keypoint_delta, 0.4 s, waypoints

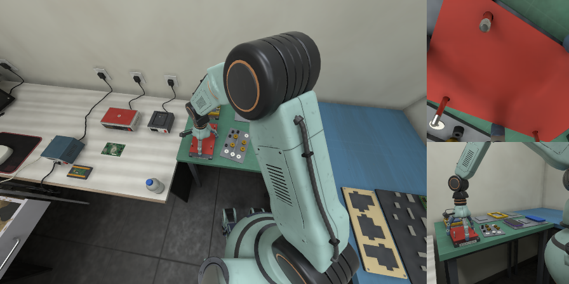R -55 653 370, 0 100 1, 14 -1 99, 136, tips 0 -76 147, 65 37 147, -68 39 147. Base. Camera 1503, 0 87 49, 100 0 0

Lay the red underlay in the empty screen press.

R501500500495499495501501505t500491499i507505499m495503498 B500500500
